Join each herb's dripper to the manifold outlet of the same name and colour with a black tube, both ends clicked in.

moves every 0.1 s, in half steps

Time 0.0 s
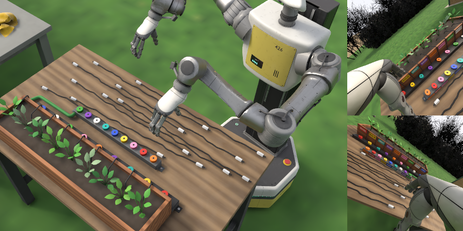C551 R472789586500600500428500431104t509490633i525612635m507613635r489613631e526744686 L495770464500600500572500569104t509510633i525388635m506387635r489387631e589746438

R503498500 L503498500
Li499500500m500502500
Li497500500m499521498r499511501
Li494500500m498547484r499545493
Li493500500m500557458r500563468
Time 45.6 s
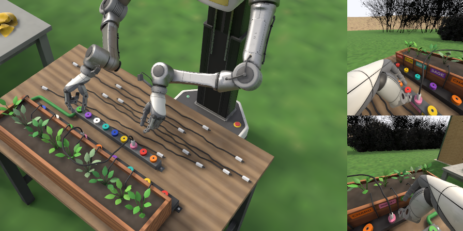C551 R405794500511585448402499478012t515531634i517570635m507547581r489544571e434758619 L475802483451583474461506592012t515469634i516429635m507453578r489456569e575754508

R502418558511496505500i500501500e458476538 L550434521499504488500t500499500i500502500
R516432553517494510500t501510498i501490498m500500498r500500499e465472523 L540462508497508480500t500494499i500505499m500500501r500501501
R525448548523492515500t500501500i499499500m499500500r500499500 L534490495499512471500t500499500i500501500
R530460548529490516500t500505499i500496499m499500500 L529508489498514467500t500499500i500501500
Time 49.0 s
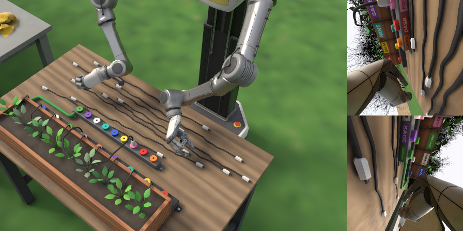C551 R392821564429544555440503420009t516533634i517568635m507547580r489543572e423749628 L519822467572544447560497580009t516467634i517432635m507453580r489456571e563739500

R501500502
hold
hold
hold
B498499500
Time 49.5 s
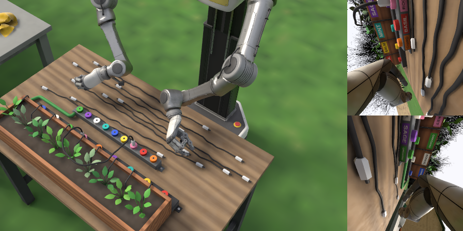C551 R392821564429544555440503420009t516533634i517568635m507547580r489543572e423749628 L519822467572544447560497580009t516467634i517432635m507453580r489456571e563739500

B490497500
R501498502 B477492500
B463488501
B452484501
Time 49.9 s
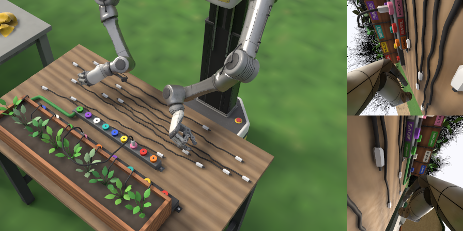C551 R396822574429544555440503420009t516533634i517568635m507547580r489543572e426749636 L524823477573545447560497580009t516467634i517432635m507453580r489456571e567739508

B445482501
B442480501
B444481501
B450483501
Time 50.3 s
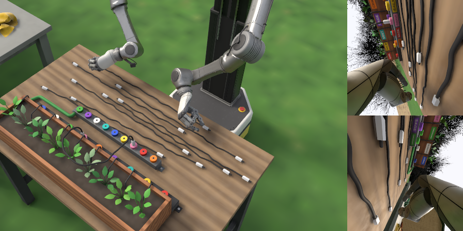C551 R404821598429544555440503420009t516533634i517568635m507547580r489543572e434749659 L532822501573544447560497580009t516467634i517432635m507453580r489456571e575739532

B460487501
B473491501
B487496500
hold
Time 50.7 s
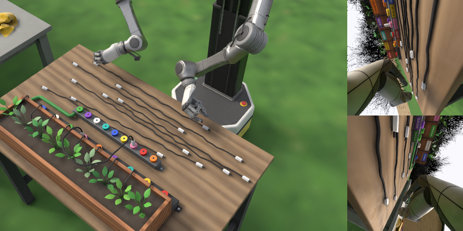C551 R408821607429544555440503420009t516533634i517568635m507547580r489543572e438750670 L536822511573544447560497580009t516467634i517432635m507453580r489456571e579739544

hold
hold
R505494506500500500500
hold
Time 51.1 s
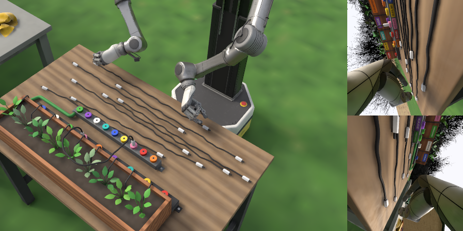C551 R408821606429544555440503420009t516533634i517568635m507547580r489543572e438749671 L535822510573544448560497580009t516467634i517432635m507453580r489456571e579739544

hold
hold
hold
hold
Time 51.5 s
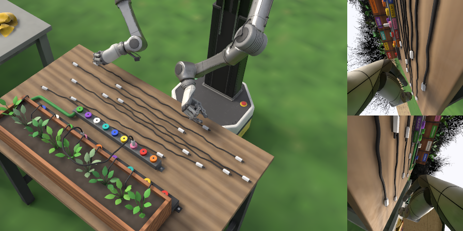C551 R408822607429544555440503420009t516533634i517568635m507547580r489543572e438749671 L535822510573544448560497580009t516467634i517432635m507453580r489456571e579739544

hold
R492530513 L515528497
R482560523 L525558490
R485562521 L523562491
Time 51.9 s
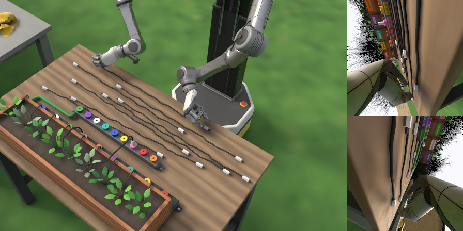C551 R405829609429544555440504420009t516533634i517568635m507547580r489543572e440752671 L538830509573544448559497580009t516467634i517432635m507453580r489456571e580743546

R493542508 L512542496
R500528503 L503526500501502502500
R503522500 L502520499
R503512500 L500512500
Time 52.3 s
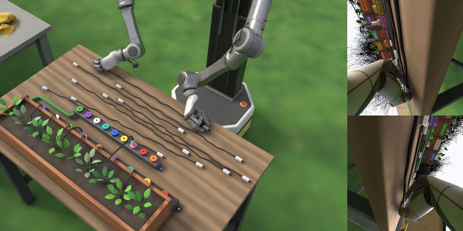C551 R405835609429544555440503420009t516533634i517568635m507547580r489543572e444756670 L539836508573544447560497580009t516467634i516432635m507453580r489456571e579747549

R500504500 L501506502
R500504500499500498500
Ri500501500
hold
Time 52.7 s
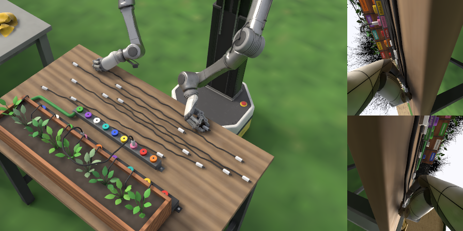C551 R405836609429544555440503420008t516533634i517567635m507547580r489543572e444756670 L539836508572544447560497580009t516467634i516432635m507453580r489456571e579748550

Rt501505500i500498501 Lt501496500i501503500
Rt501506500i500497501 Lt501494500i501504500
Ri501496500 Li501505500
Rt500501499 Lt501495500i501506500
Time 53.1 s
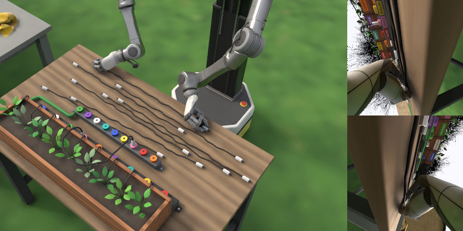C551 R405835609429544555440502420004t516536635i517566636m507547580r489543572e444756670 L539836508572544447560497580004t516463635i516433636m507453580r489456571e579748550

Rt501511496i502488496m500500498r500500498 Lt500496499i501506499
Rt502522492i504478491m500500496r500500497 Lt502485495i503516494m500500498r500500498
Rt503528489i506471487r500500497 Lt503476490i505525489m500500496r500500497
Rt502526489m500500497r500500497 Lt503474489i506529487r500500497
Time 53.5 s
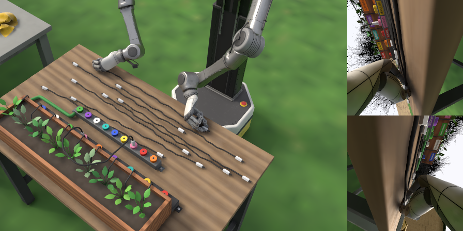C551 R404835609429544555440502420001t517539634i517565635m507547577r489543568e444756670 L539835508572544447560498580000t517460634i518434636m507453577r489456569e579748550

R505496504t502525490m500500497r500500497 L502498506t503474489m500500497r500500497e493494498
R507486502t502525490m500500497r500500497 L499488508t502475489m500500497r500500497
R509468499t502525490m500500497r500500497e484482499 L495468506t502475489m500500497r500500497
R512450496t501518493i503480492m500500497r500501497e479474498 L494452509t501482493i504521492m500500497r500499497
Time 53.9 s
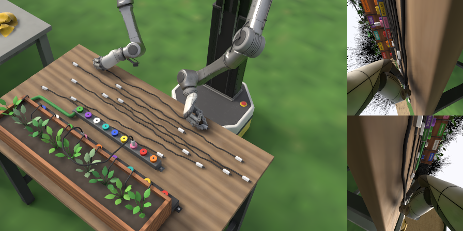C551 R405832609429545555440503420001t517539634i517564635m507548573r489543564e442755671 L538832509572545447560497580000t517459634i517435635m507453573r489456565e579745548

R514448495t501515495i503483494m500500497r500501497 L495448511t500490497i502514496m500500497r500499497
R510458497t501518493i503481492m500500497r500501497 L494458509t501489496i503515495m500500497r500499497
R508472497t502521492i504478491m500500497r500501498 L496474505t501485495i503518493m500500497r500499497
Rt501513496i503485495m500500497 L498488501t501486495i503516494m500500497
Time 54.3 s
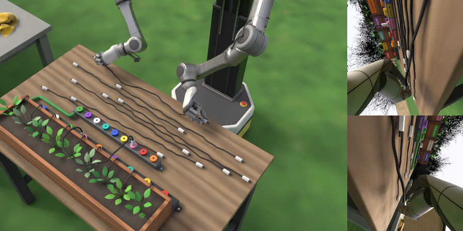C551 R407824608429545555440503420001t517539634i517564635m507548569r489545561e439751672 L537824510572545447560497580001t517461634i517436635m507453570r489454561e580740544

Rt500511497i502488496m500501498r500502499 Lt501488496i502513495m500499498r500499499
Rt500511497 Lt501488496i502512496
Rt501512496 Lt501488496m500499499
Rt501512496i502487496 L502498503t501488496i502513496
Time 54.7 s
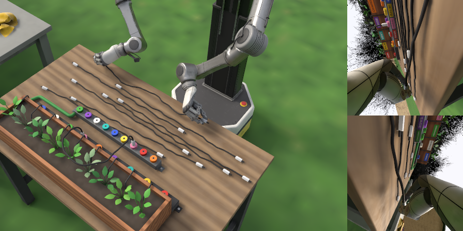C551 R407824608429545555440503420002t516538634i517564635m507549568r489547560e439751671 L537824510572545447560497580001t517461634i517435635m507451568r489454560e580740544

R503490500498502497500t501514495i503485495 L501490502501498502500t501486495i502516494
R503478498495504494500t501514495 L501480502505496506500t501486495
R505456496488508487500t501515495i503484494 L498460501509492516500t501486495
R508436494481512481500t501515495 L497442502514488522500t501485495e529456469
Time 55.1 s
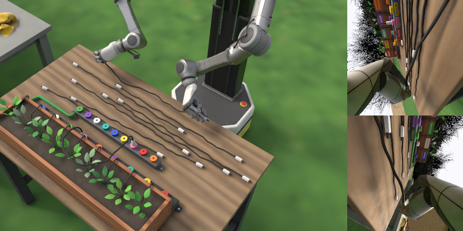C551 R408819607435553555437503422002t517538634i518564636m507549568r489547560e437748673 L536819511571552452557497582001t517461634i517436635m507451568r489454560e583737542

R513422491478516476500t501516495i502483494 L495430504516484528500t501483494i503518494e534448465
R518418487477516475500t502519493i503480492e472464516 L492424506518484531500t502479492i504521492
R523418484477516475500t502523491i503477490e477468512 L489424508520484530500t502476491i504525490
R524418482476518473500t503526489i504474488e481472509 L487424509520482530500t503473488i505528487
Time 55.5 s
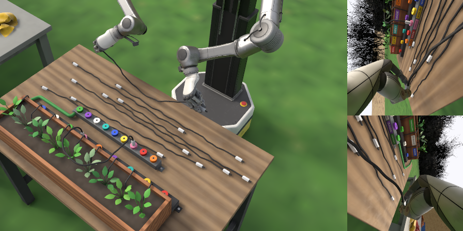C551 R412803604452572550429502429001t517538634i517563635m507549568r489547560e431741678 L533805513561572468548497588000t517460634i526438636m507451567r489454560e591727535

R526420481476518473500t503529487i504471486e486478505 L485426511520482530500t504470486i501530485
R524422482477518475500t504532485i507468484e488480504 L485426511520482530500t504468485i497531483
R526422481477518475500t504532485e490482503 L485426511518484529500t505468485i504531484
R526422481477518472500t504532485 L487426509518484529500t505470487i505528487
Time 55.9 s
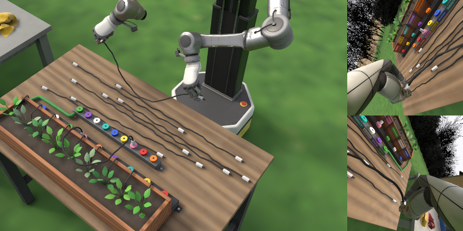C551 R418788599474588541421505438001t517539634i517563635m507549568r489547560e428737680 L529790515547587486538494592000t517461634i517437635m507451567r489454560e599719531

R524422482477516472500t504532485 L488428511518482531500t504473489i504525489
R527426483476516473500t503527488i505472487 L488428511518482531500t504478491i504520492r500499499
R530430480476518473500t502519493i504479492m500500499r500501499 L487430512520484530500t502485495i502514495
R535434477476518473500t501514496i502484495 L485432513520484530500t503485494i501515494e528474494
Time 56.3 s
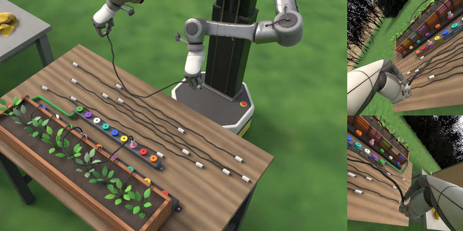C551 R425773595496596526416511447001t517539634i519564636m507549567r489547560e427735681 L526776518526596503529489595001t517461634i518436635m507451567r489453560e607713530

R539442472477516475500t501514495e501494482 L480438517520484530500t503486495i501515494e522478496
R544448468477516475500t502515495i502484494r500499500e494480482 L474442522520484530500t503485495e516486498
R547452466476516473500t502515495e487466485 L470448527520484530500e510494500
R550454466476516473500t502515495m500500501e488470487 L467450529520482530500
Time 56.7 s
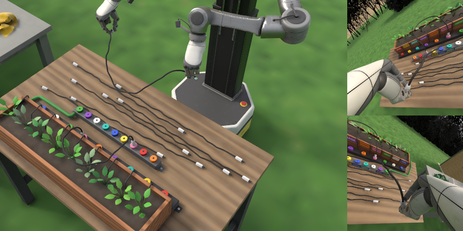C551 R435763587517598508413518454001t517538634i517563636m507549567r489547560e425731679 L519765523504598519520481596001t517461634i517436635m507451567r489453560e612710529

R551456465476518473500t502519493i503480492r500500501e498490484 L464450531518484531500i502514495
R552458467476518473500t503523491i504477490 L462452530518484531500r500501501
R551460465476516473500t502520493i504479492 L465456530520484530500i503515495
R549462469478514474500t502521492i502478491 L468460528518484529500
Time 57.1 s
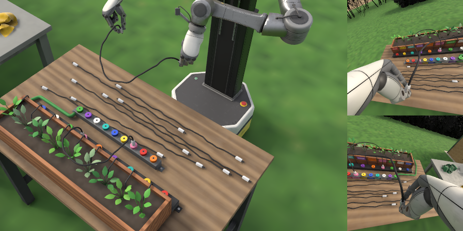C551 R446754578535593488412528461001t517539634i520563636m507549568r489547560e426732675 L510755530479593531514472595001t517460634i517436635m507451567r489454560e613711529

R540470476482512479500t502515495i499484493r500500499 L475466523514488522500t503481493i503519493
R527478483487508485500t502517494i503482493 L481474519509492516500t503478491i503523490
R516488491492504493500t502516495i503484494 L488486511505496511500t503482494i503519493
R506494498496502498500t502515495 L496494505t503486495i503515495
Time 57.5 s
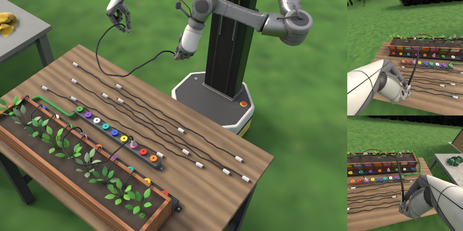C551 R451750574542588479413533463001t517538634i517563636m507549568r489547559e429735673 L506751533468588535512467594000t517460634i517436635m507451567r489454560e613712530

Rt502515495
Rt502515495r500500501
Li502516494
hold
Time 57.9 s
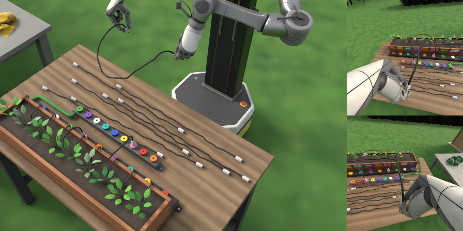C551 R451750574542588479413533463001t517538634i517563635m507549568r489547560e429735673 L506751533468588535512467594000t517460634i517435636m507451567r489454560e614712530

hold
L502500503
hold
hold
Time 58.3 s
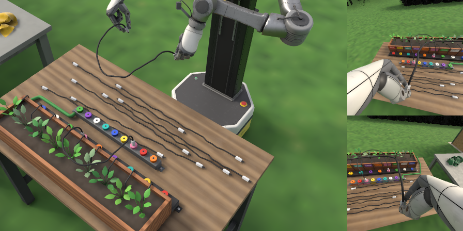C551 R451750574542588479413533463001t517538634i517563635m507549568r489547560e429735673 L506751533468588535512467594000t517460634i517436635m507451567r489454560e614713530

hold
hold
B501501500
B508504500
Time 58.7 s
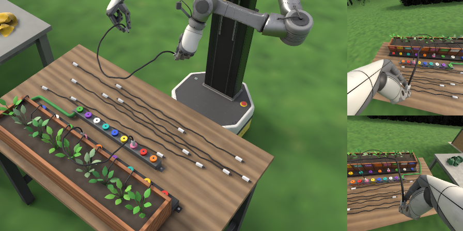C551 R451750574542588479413533463001t517538634i517563635m507549568r489547560e429735673 L506751533468588535512467594000t517460634i517436635m507451567r489454560e614713530

B518509500
B528514500
B536519500
B543522500
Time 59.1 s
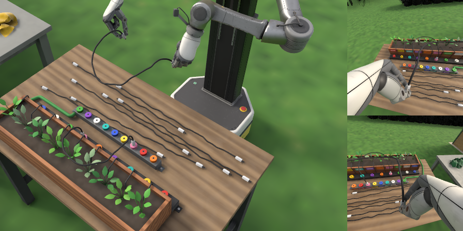C551 R448750560542588479413533463001t517538634i517563635m507549568r489547560e427735661 L503751519468588535512467594000t517460634i517436635m507451567r489454560e612713518

R504498499 B547524500
B548525500
B547524500
B543522499
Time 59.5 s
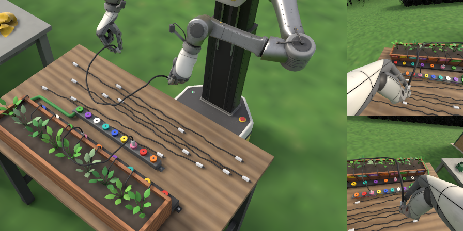C551 R445750538542588479413533464001t517538634i517563635m507549568r489547560e423735639 L500751497468588535512467594000t517460634i517436635m507451567r489454560e608713496

B536519500
B528515500
B518509500
L501494509 B508504500
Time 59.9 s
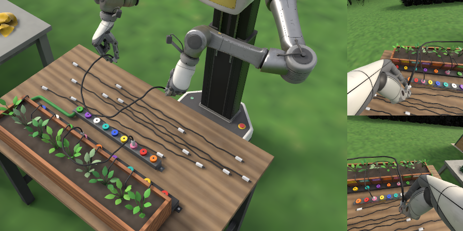C551 R443750526542588479413533464001t517538634i517563635m507549568r489547560e420735626 L498751485468588536513467593000t517460634i517436635m507451567r489454560e606712483

hold
hold
hold
hold
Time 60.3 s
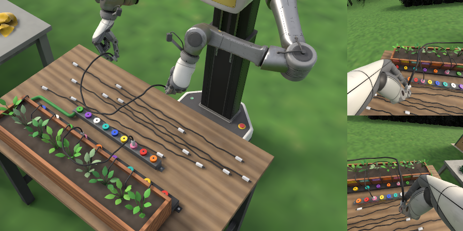C551 R443750528542588478413533463001t517538634i517563635m507549568r489547560e420735626 L498750486468588535512467594000t517460634i517436635m507451567r489454560e606713482

hold
hold
hold
hold
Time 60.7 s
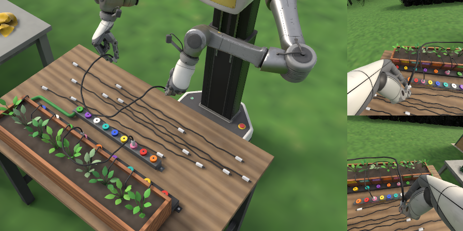C551 R443750527542588479413533463001t517538634i517563635m507549568r489547560e420735625 L498751485468588535512467594000t517460634i517436635m507451567r489454560e606713482

hold
hold
hold
hold
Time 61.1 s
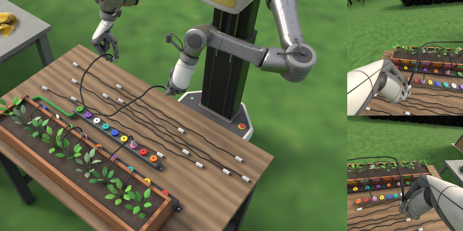C551 R443750527542588479413533463001t517538634i517563635m507549568r489547560e420735625 L498751485468588535512467594000t517460634i517436635m507451567r489454560e606713482

R501498502 L500498500
R496502495498502501500 L491500491498500501500
R490508483496506505500 L479506478495498504500
R480520465493512508500 L460514455492496506500
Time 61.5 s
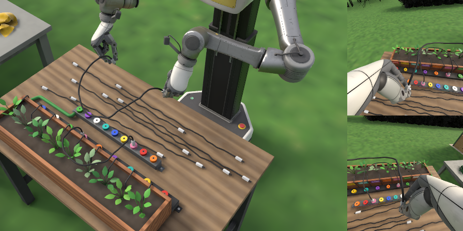C551 R441752524540589476411530465001t517538634i517563635m507549568r489547560e421736624 L494752482467588533512469594000t517460634i517436635m507451567r489454560e604713482

R472530451490516510500 L444520437489494508500t503485495i503517494
R470540448488518514500t503517494i503483493 L434526427486492508500t503481493i504521492
R474548450486520515500t503520493i503479492 L431534426484490509500t503478491i504524490e439524508
R481560460486522515500t504523491i504476490 L435546431483490510500t504475490i504527488e444530511
